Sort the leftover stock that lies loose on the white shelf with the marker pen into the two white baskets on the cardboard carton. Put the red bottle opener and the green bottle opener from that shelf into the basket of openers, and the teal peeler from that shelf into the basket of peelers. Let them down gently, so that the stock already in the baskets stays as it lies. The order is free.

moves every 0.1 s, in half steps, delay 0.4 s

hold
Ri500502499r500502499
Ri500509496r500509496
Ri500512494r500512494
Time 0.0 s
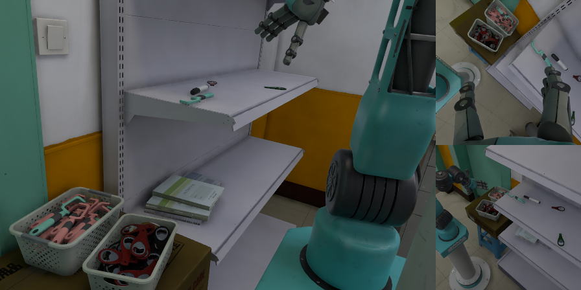C520 R533508431451586517466464587106t500436622i519562623m500562623r481562623

Ri500519488r500519488
Ri500515490r500515490
Ri500511492r500511492
Ri500506495r500506495
hold
Ri500502498r500502498
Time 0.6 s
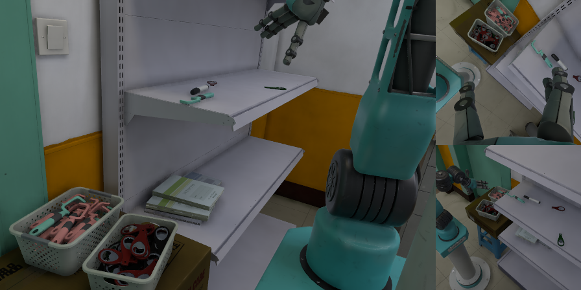C520 R533508431451586517466464587106t500436622i519577616m500562623r481577616

R496502505502498499500t500504500m500496500
R491508511502496496500t500507500m500493500
R482516526504494492500t500510500m500490500
R469524539506490488500t500511500m500490500
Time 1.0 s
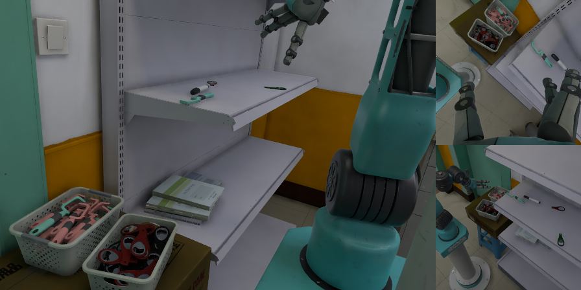C520 R533508431451586517466464587106t500436622i519585609m500562623r481585609

R458532555508486484500t500510499m500490499
R450538568512482482500t500508499m500489498
R445544577512480479500t500506499m500489494
R441546579515480479500t500506499m500489491
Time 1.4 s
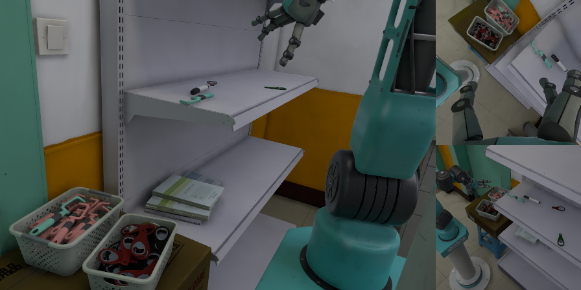C520 R530510434454587517462463585095t500444622i519586608m500554624r481586608

R440548581516480478500t500506497m500490488
R441548582518478480500t500508494m500490491
R441548582518478480500t500509491m500496494
R443548581516480481500t500510489m500497498
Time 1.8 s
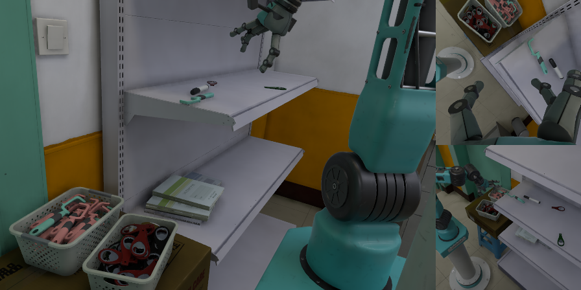C520 R520518448464592517446464576071t500453622i519586608m500539620r481586608

R441548579514480478500t500510490m500497499
R441548579510478476500t500508494
R447544573505478476500t500503502i500498502m500491497r500498502
R455538564499482478500t500494504i500501500m500499500r500501500
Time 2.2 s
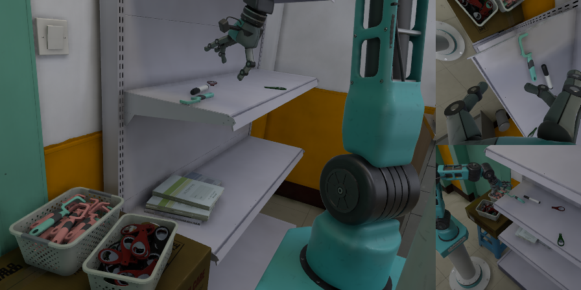C520 R508528465474594523430465562052t500463616i519586608m500529609r481586608

R465528547496488481500t500497500
R475520533497492485500t500501498
R487510519499494491500t500504497
R494504509
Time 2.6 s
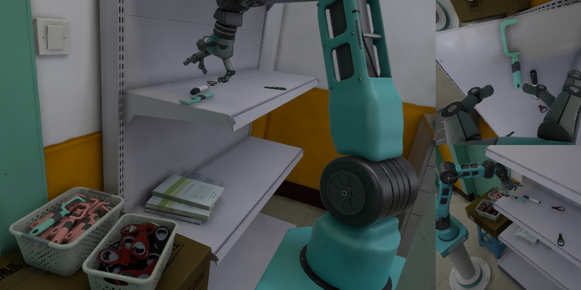C520 R497537481486596525416475549038t500471609i519586609m500524608r481586609

Ri500501499r500501499
R498500501500500500500t500502500
R500500500
hold
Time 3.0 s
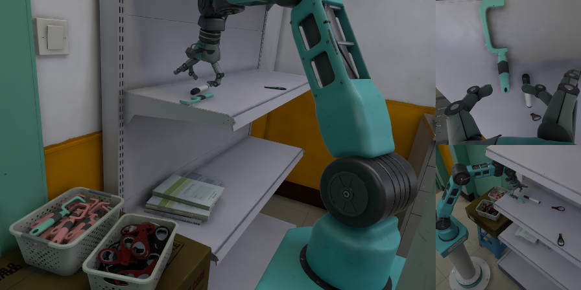C520 R492541487493597522412484544041t500470608i519585609m500526609r481585609

hold
hold
R500508497
R501516494
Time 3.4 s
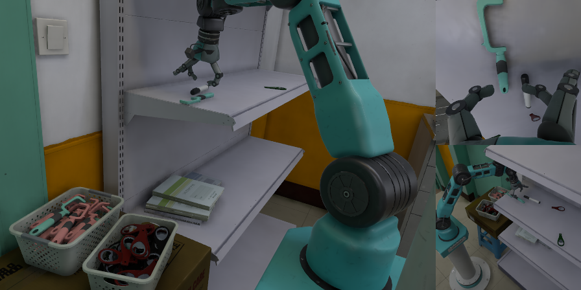C520 R492541487493597522412484544039t500472608i519585610m500526609r481585610

R501524492500502500500
R503530493
R502532496498502501500
R500528497
R500522497
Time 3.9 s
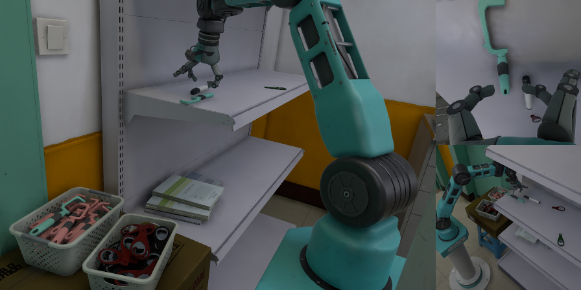C520 R492543487493597522412484544039t500472608i519585610m500526609r481585610

R500518500
R501516502
R500514500
hold
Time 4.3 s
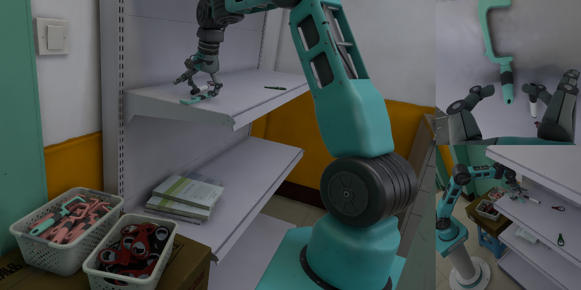C520 R492549486493598521412484546039t500472608i519585610m500526609r481585610

hold
hold
R500506500
R500510500
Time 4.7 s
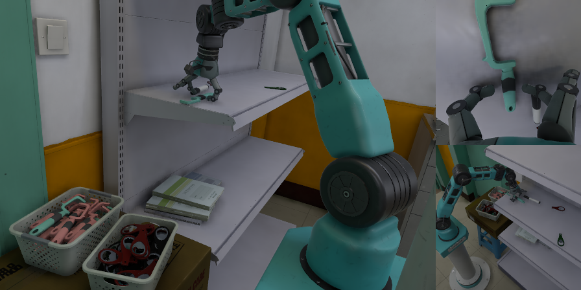C520 R492552486493598521412484546039t500472608i519585610m500526609r481585610

hold
R498508501t500499501
R498508501
Rt500499502
Rt500500502m500498500
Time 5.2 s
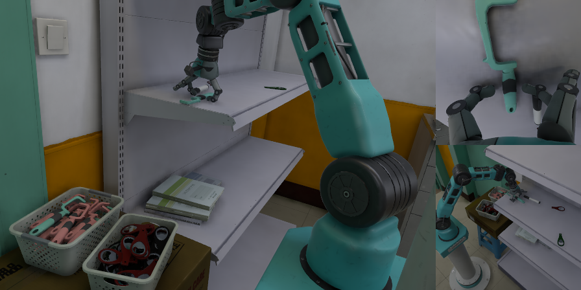C520 R493552486494598521412485546038t500473606i519585610m500526609r481585610

Rt500504502m500495500
hold
Rm500495500
Rm500495500
Rt500502501m500495500
Rt500502501m500495500
Rt500503501m500495500
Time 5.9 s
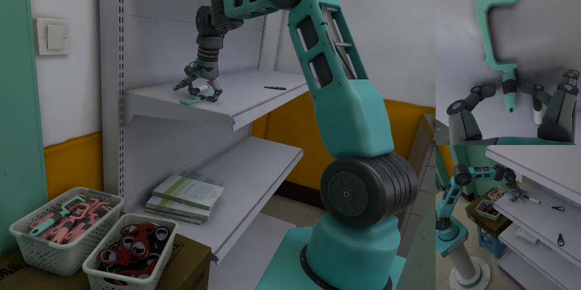C520 R493552486494598521412485546033t500475607i519585610m500523609r481585610

Rt500503501m500495500
Rt500503501m500495500
Rt500503501m500495500
Rt500503501m500500501
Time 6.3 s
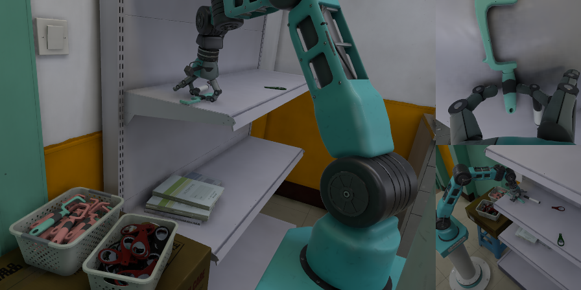C520 R493552486494598521412485546024t500478607i519585610m500517609r481585610

Rt500501500i500501499m500496497r500501499
Rt500504499i500498501m500491494r500498501
Rt500506498i500495504m500486492r500495504
R498500501t500506498i500494505m500488493r500494505
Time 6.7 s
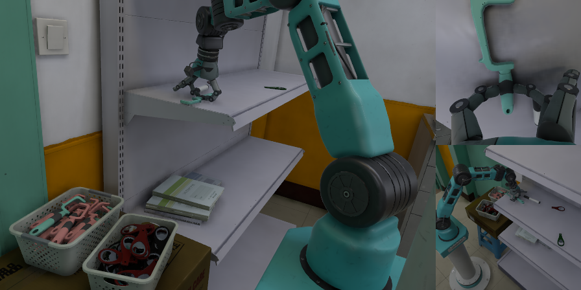C520 R493553486493598521412484546017t500480606i519585610m500513609r481585610

R500494500t500508498i500495503m500487494r500495503
R500490500i500497502r500497502
R500486500t500507498m500489495
R498486501t500504499i500495503m500493496r500495503
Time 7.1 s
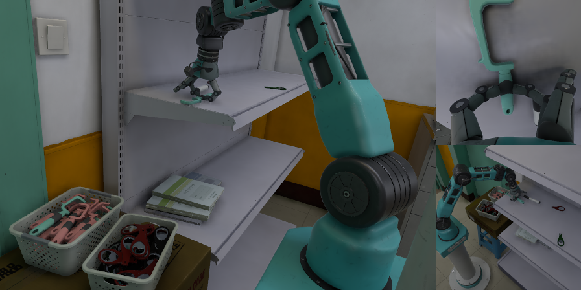C520 R492553486493598521412484546015t500481606i519580614m500511608r481580614

R500482500t500503499m500494496
R500478500
R500476500i500497502r500497502
R500478500i500497501r500497501
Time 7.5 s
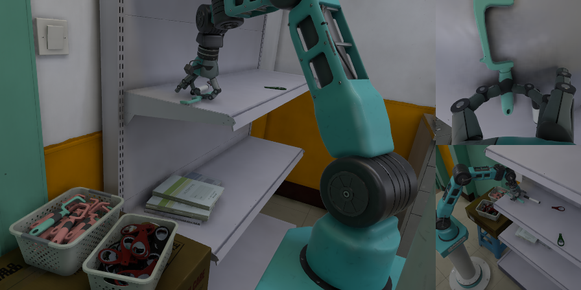C520 R492551486493598521412484546014t500482607i519576617m500511610r481576617

R500480500
R500488500
R500496500i500497501r500497501
hold
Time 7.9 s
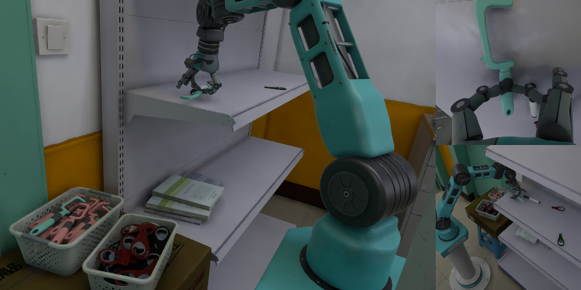C520 R492546486493598521412484546014t500482607i519571620m500511610r481571620

hold
R494496492503498500500
R486494483504496502500
R471488469506494505500
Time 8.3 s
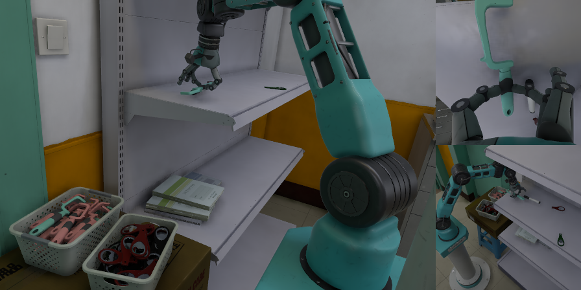C520 R492544486493598521412484546014t500482607i519567621m500511610r481567621

R460488458509492509500
R444488439510488510500
R435494431507486510500
R428496424504486509500
R427500422503486508500
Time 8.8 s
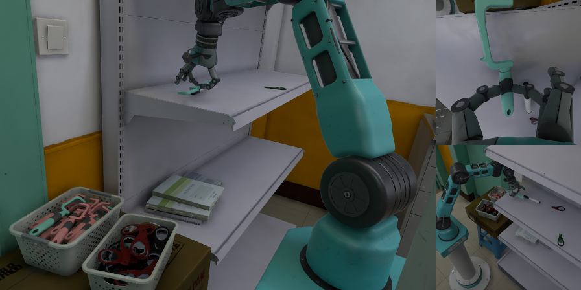C520 R489543483491597523412481543014t500482607i519566621m500511610r481566621

R427510422501484504500
R428524424498484504500
R434542429498484504500
R439558436497484502500
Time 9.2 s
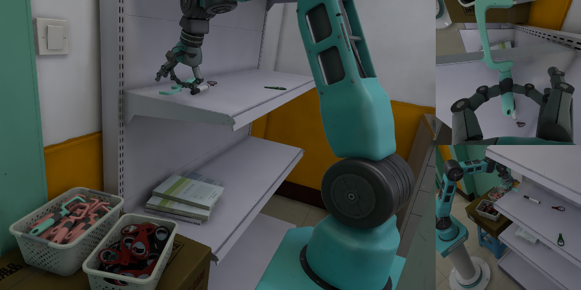C520 R475541467481594527409472532014t500482607i519566621m500511610r481566621

R445570441497484502500
R449578446497484502500
R454584450497484502500
R457590454496484501500
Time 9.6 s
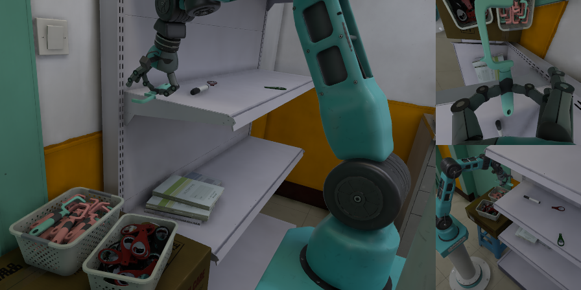C520 R460548452476594525407470522014t500482607i519566621m500511610r481566621

R460590458494484499500
R463590463494486499500
R468582466494488499500
R475572472496488498500
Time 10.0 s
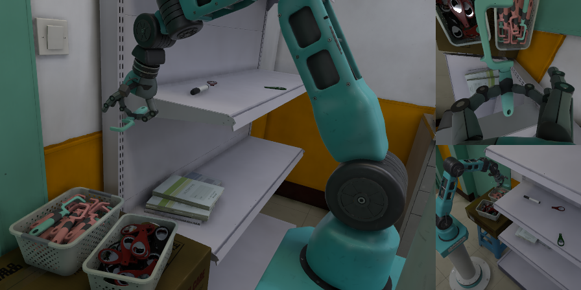C520 R450564441472594519405470512014t500482607i519566621m500511610r481566621

R482556481496490498500
R486540488496494498500
R493522493499496498500
hold
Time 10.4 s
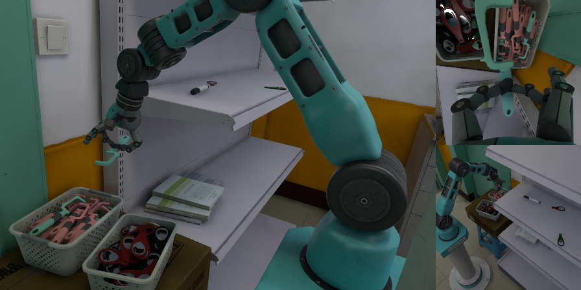C520 R443582433472595513404471504014t500482607i519566621m500511610r481566621

hold
R500500500
hold
hold
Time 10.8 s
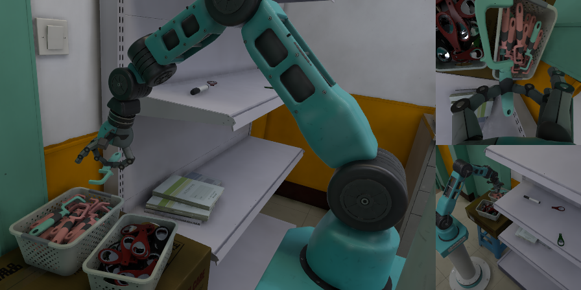C520 R440589430473596510404473500014t500482607i519566621m500511610r481566621

R493506500
R484514502498496501500
R470526502498494501500
R460534502498490501500
R446544500498488501500
R440550502500486503500
R437556501500486503500
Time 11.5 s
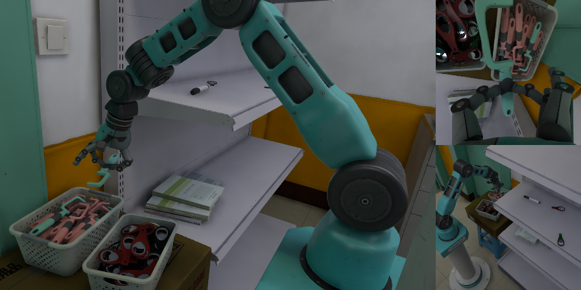C520 R439591430472596510404472499014t500482607i519566621m500511610r481566621

R440558502497486502500
R451562501497486502500
R466562500500488503500
R483554500500492503500
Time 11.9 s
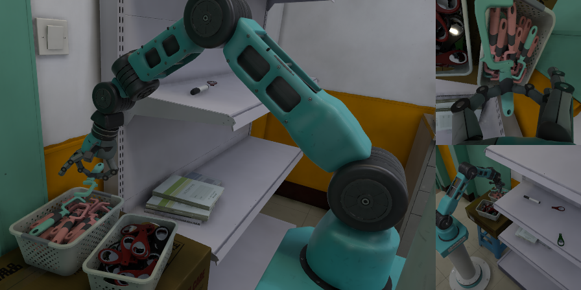C520 R426601431471595506405471490014t500482607i519566621m500511610r481566621

R493544500498494501500
R498530501
R500522500
R500516500
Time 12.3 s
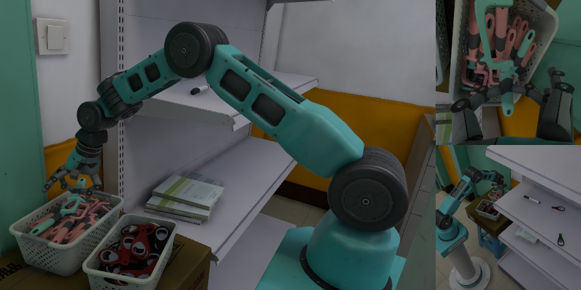C520 R417613430469595502406470482014t500482607i519566621m500511610r481566621

R500514500
R500508500
hold
hold
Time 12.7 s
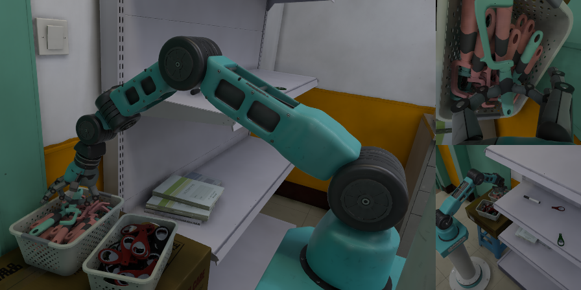C520 R417619431469595501407470481014t500482607i519566621m500511610r481566621

R500498500t500502499m500495497
R500496500t500501500m500498499
R500496500t500499500m500501500
R500496500
Rt500499500m500501500
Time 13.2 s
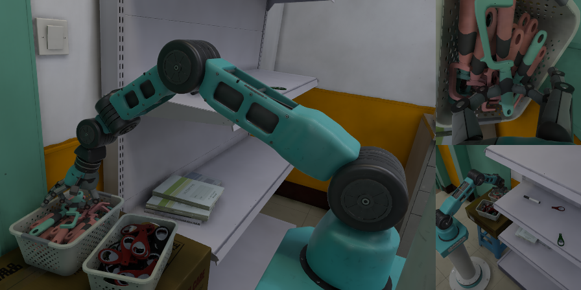C520 R417621431469595501407470481014t500482607i519566621m500511610r481566621

R500496500t500498500m500501500
Rt500496500i500508496m500506500r500508496
Rt500493501i500511494m500509499r500511494
Rt500495501i500512493r500511493
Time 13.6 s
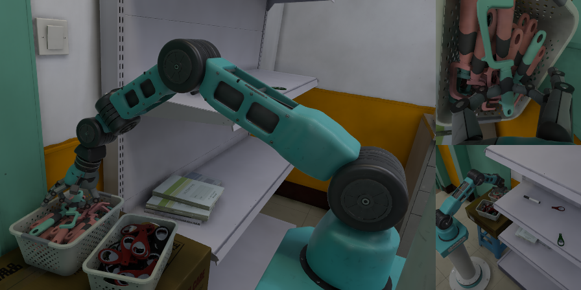C520 R417620431469595501407470481016t500481607i519566621m500512610r481566621

Rt500498501i500511493r500511493
Ri500509494r500508494
Rt500502500i500507494r500507495
R500492500t500498500m500503500r500505496
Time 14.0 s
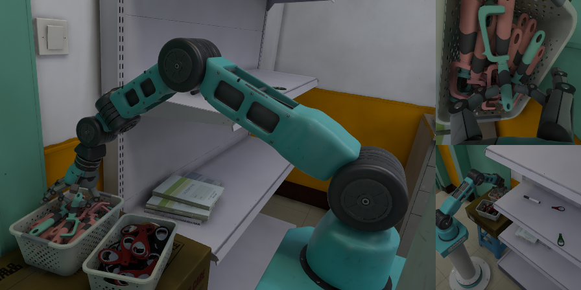C520 R417620431469595501407470481026t500477607i519574617m500518609r481574617

R500484500t500496500i500502498m500505500
R501472502i500503497
R505464504501502502500
R511446509501508504500
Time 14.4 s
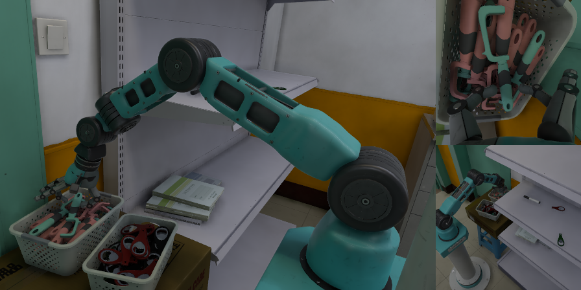C520 R417620431469595501407470481030t500477608i519584611m500521609r481584611

R517428517500516507500
R530414528500524510500
R540406535501532514500
R548402542499536516500
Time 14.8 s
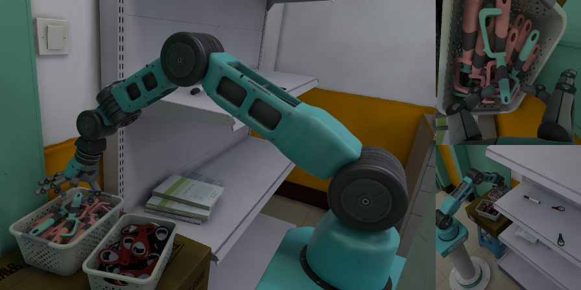C520 R417613431468595502407469481038t500473608i519583611m500526609r481586608

R550402545498538514500
R550402545497538510500
R550400545496538508500
R551400547493538507500
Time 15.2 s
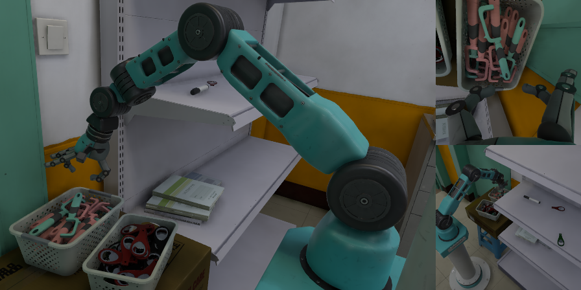C520 R423598436462592507408462496039t500473608i519583611m500526609r481586608

R553404550493538507500
R557410552495536506500
R561414557494536505500
R567420562492536506500
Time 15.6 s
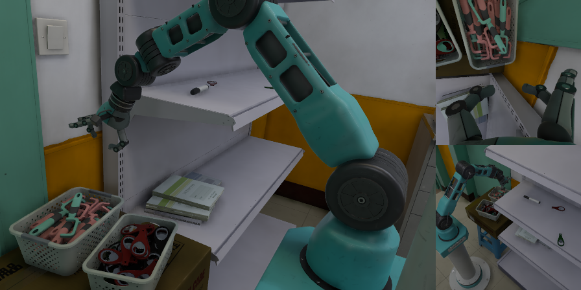C520 R433577446458589516413455521039t500473608i519583611m500526609r481586608

R571428567493538507500
R576438571497538510500
R579448571498538511500
R584456575498536511500
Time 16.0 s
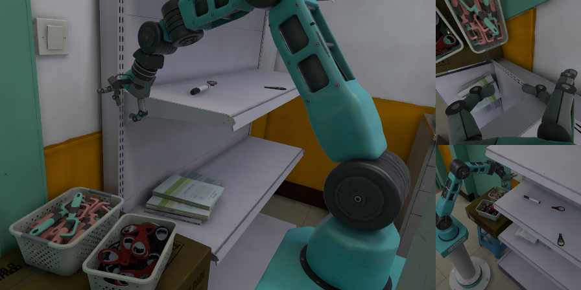C520 R447556458459588524427453548039t500473608i519583611m500526609r481586608

R585462577498536511500
R587468580499536513500
R587474580499536513500
R589480582499536513500
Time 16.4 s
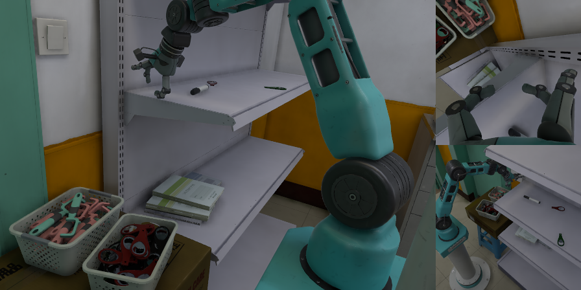C520 R463544473460586533446449567039t500473608i519583611m500526609r481586608

R589486582499536513500
R591492582501536514500
R590496580501536514500
R589498582501536514500
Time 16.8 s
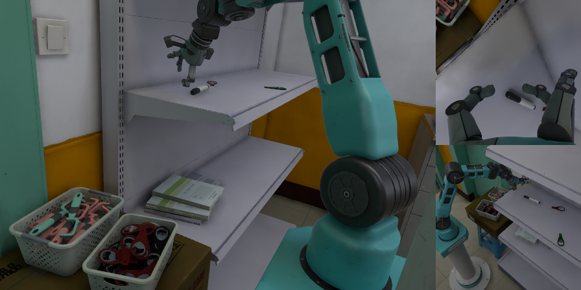C520 R480537490462583542470447579039t500473608i519583611m500526609r481586608

R589502582501536514500
R590504583502536516500
R591506582503536515500
R590508580503534515500
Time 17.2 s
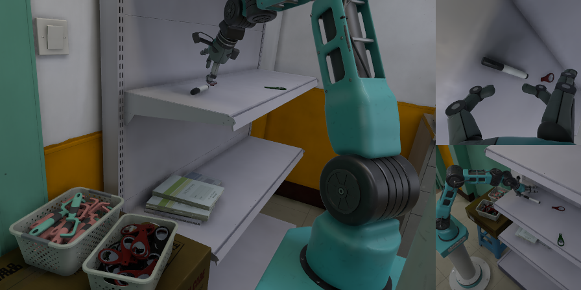C520 R499535507466579551497445584039t500473608i519583611m500526609r481586608

R587508580503534515500
R589510582503534515500
R589510582504534516500
R590508580504534516500
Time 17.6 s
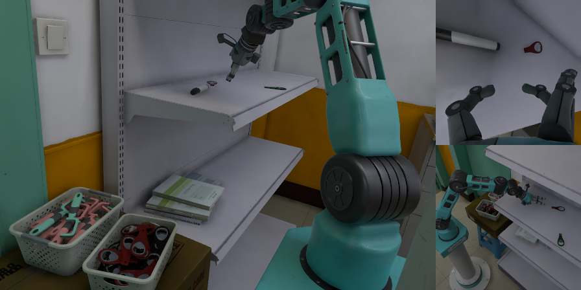C520 R518536524472575560524446580039t500473608i519583611m500526609r481586608

R587508580504534516500
R587508580504534516500
R587508580506532515500
R587508580506532515500
